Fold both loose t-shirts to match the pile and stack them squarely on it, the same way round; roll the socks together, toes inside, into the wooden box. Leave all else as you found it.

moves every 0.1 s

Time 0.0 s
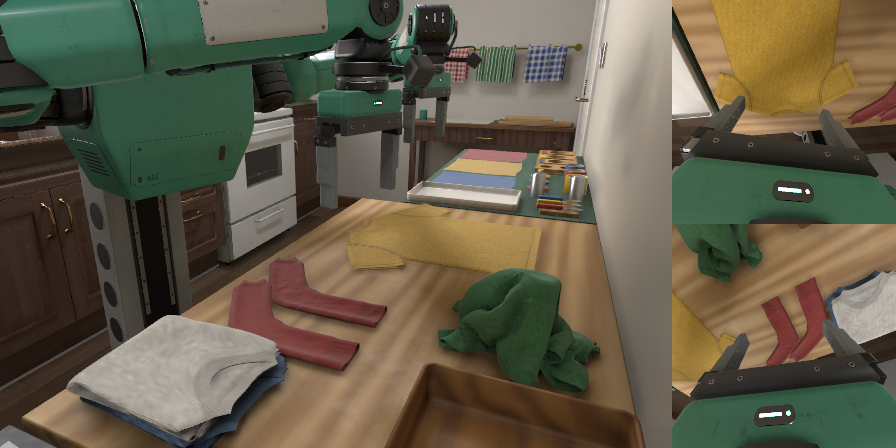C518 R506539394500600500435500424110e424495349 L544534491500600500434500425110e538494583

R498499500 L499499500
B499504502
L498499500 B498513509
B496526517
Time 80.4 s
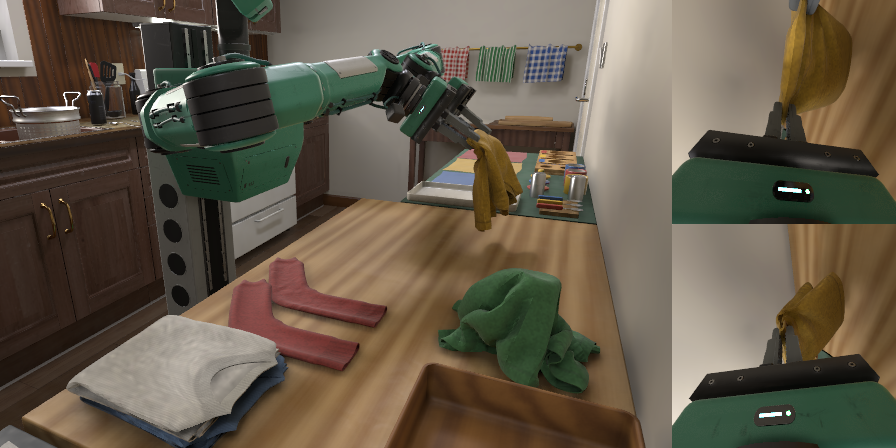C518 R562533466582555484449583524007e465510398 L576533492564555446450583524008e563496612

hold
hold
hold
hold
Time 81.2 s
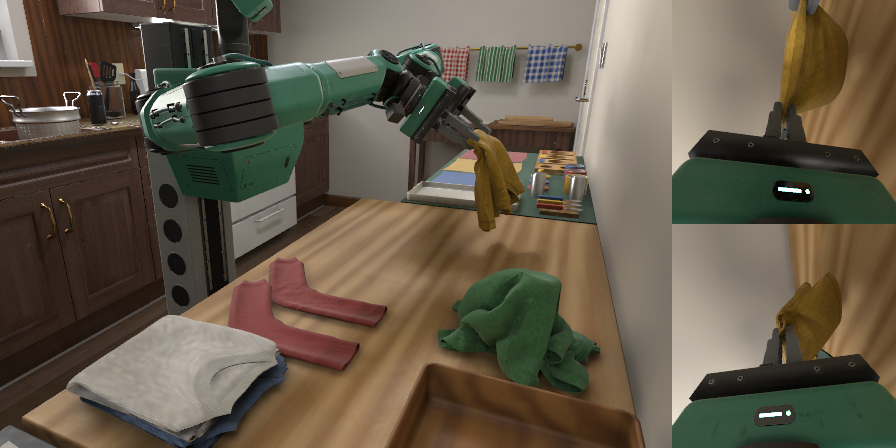C518 R562533466582555484449583524007e465510398 L576533492564555446450583524008e563496612

hold
hold
hold
hold
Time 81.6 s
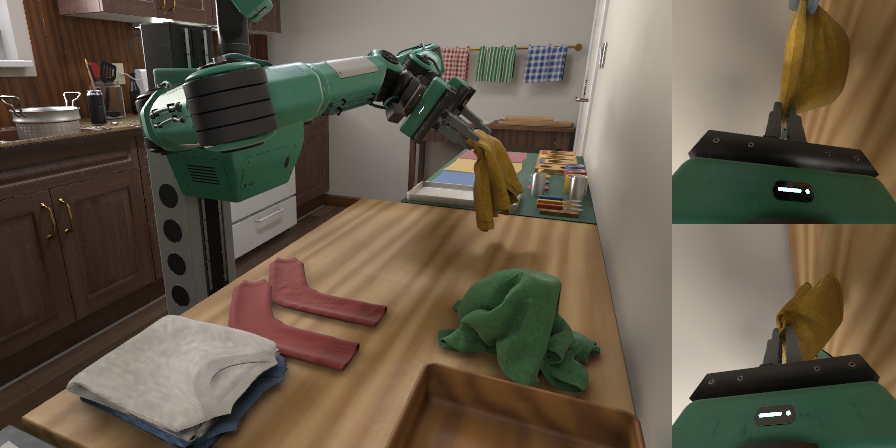C518 R562533466582555484449583524007e465510398 L576533492564555446450583524008e563496612

hold
hold
hold
hold
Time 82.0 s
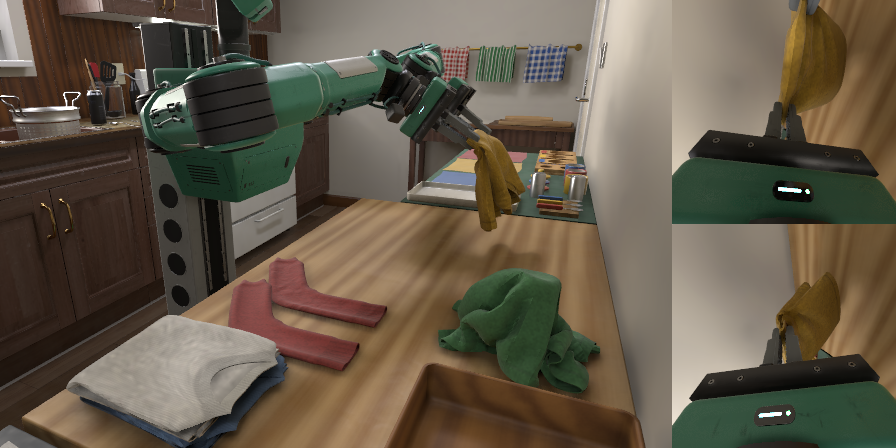C518 R562533466582555484449583524007e465510398 L576533492564555446450583524008e563496612

hold
hold
hold
hold
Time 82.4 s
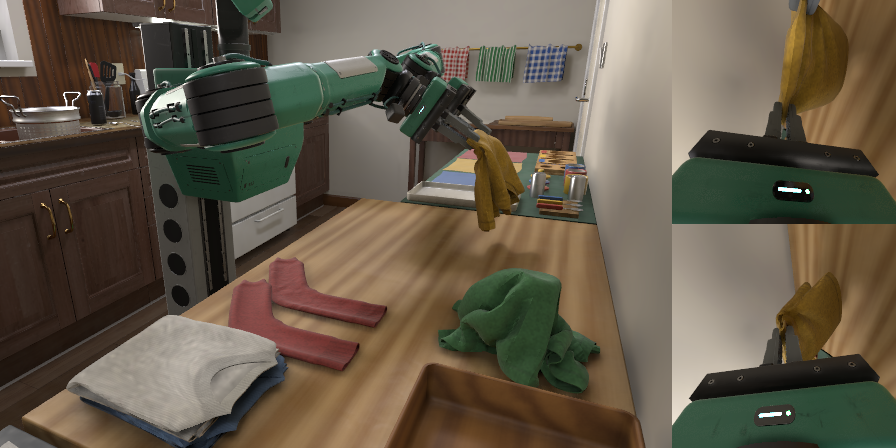C518 R562533466582555484449583524007e465510398 L576533492564555446450583524008e563496612

hold
hold
hold
hold
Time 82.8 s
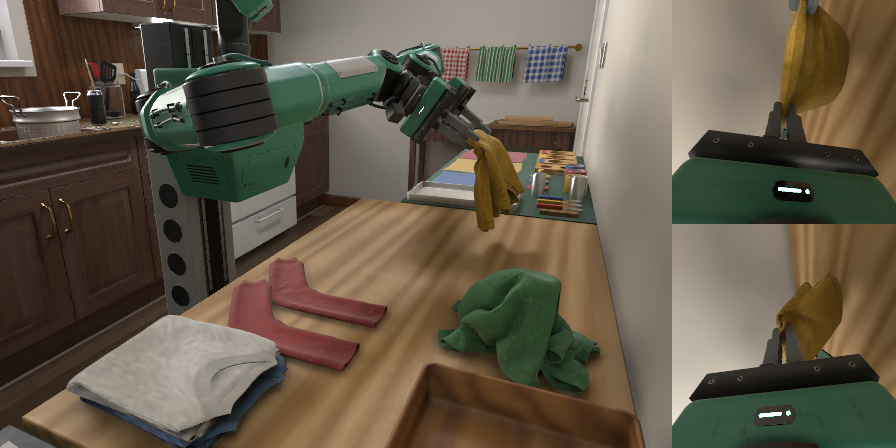C518 R562533466582555484449583524007e465510398 L576533492564555446450583524008e563496612

hold
B500499500
B499495500
B497489500
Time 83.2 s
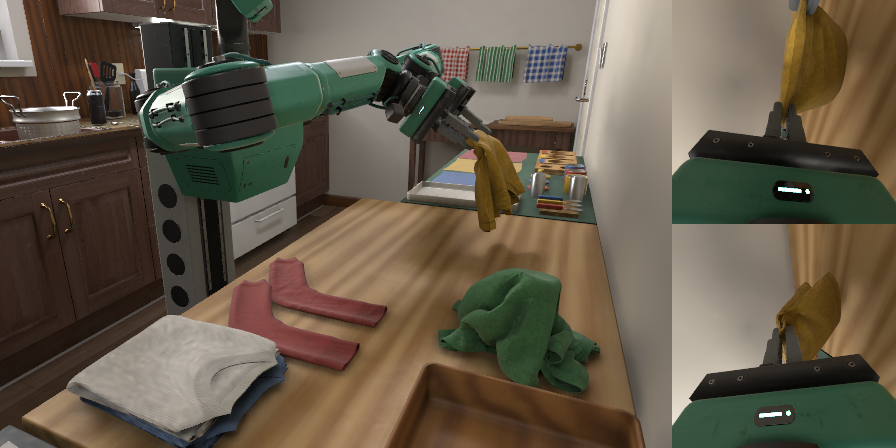C518 R562533466582555484449583524007e464510397 L575533492564555446450583524008e563496611

B495483500
B494476500
B493469500
B491463500
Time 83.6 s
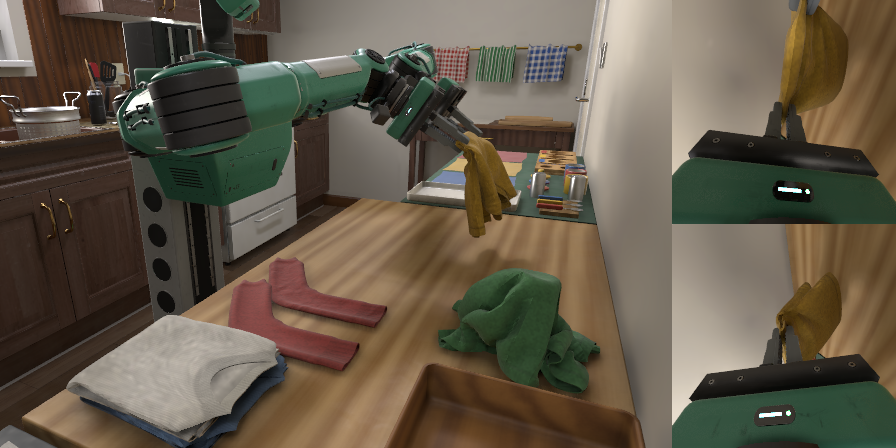C518 R554533456582555484449583524007e457510389 L567533482564555446450583524008e556496603

B489458500
B488453500
B487448500
B486444501
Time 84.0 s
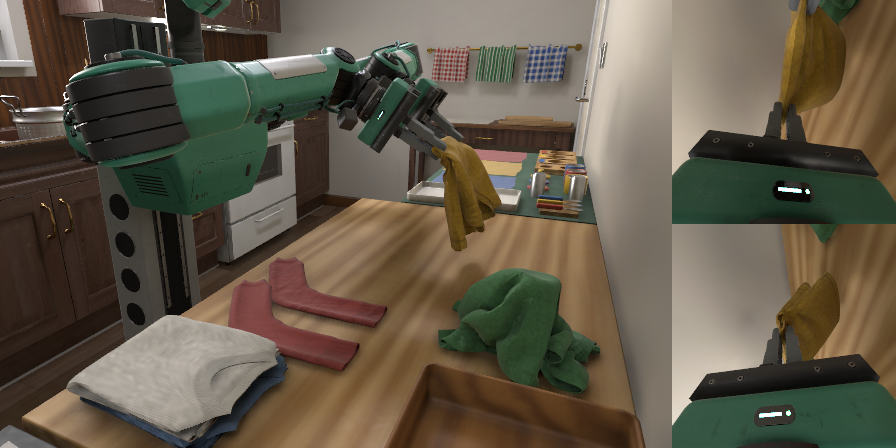C518 R540533439582555484449583524007e444510373 L553533465564555446450583524008e542496587

L499499499 B485441501
B484437500
B484435500
B483433500
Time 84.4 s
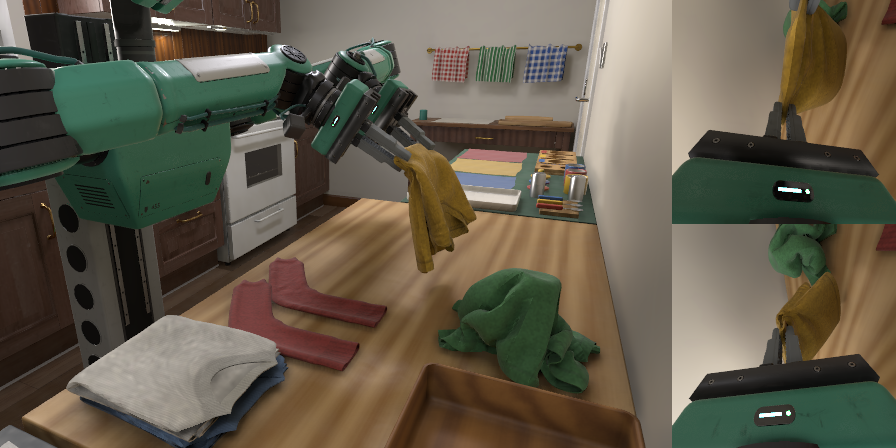C518 R521533416582555484449583524007e426510351 L534533442564555446450583524008e524496565

B482431500
B483431500
B483433500
B483433500
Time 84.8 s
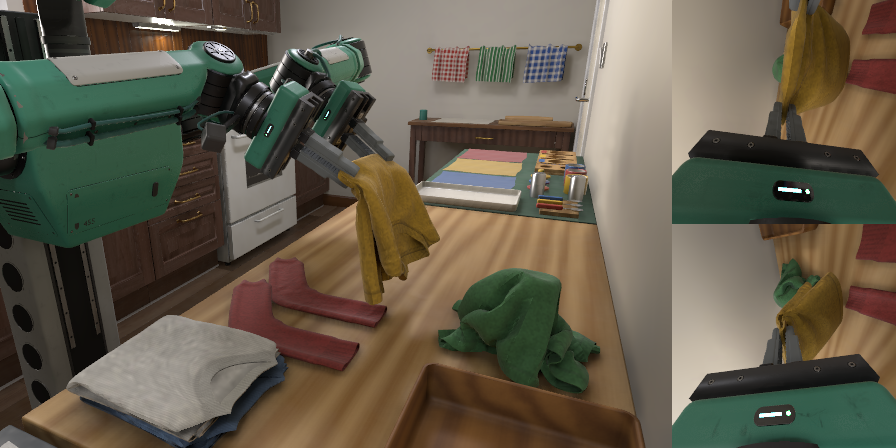C518 R501533392582555485449583524007e406510326 L514533418564555446450583524008e504496541

B483434500
B484437500
B485439500
B486443500
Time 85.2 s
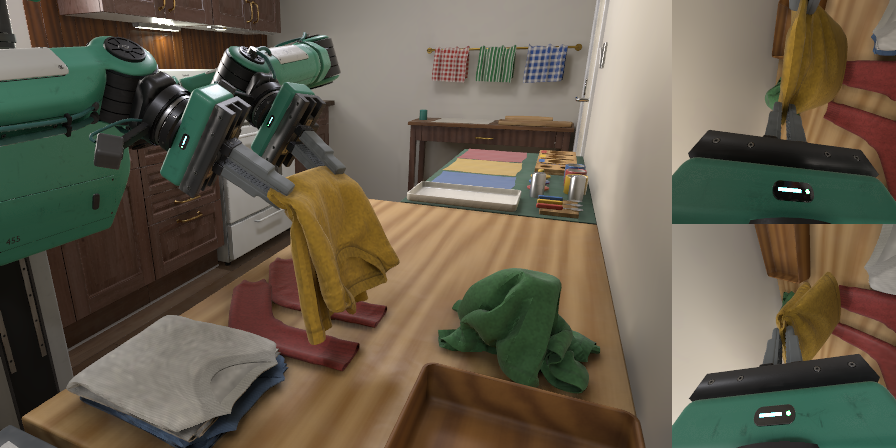C518 R482533369582555485449583524007e387510304 L496533395564555446450583524008e485496518

B487447500
B488452500
B489457500
B490462500
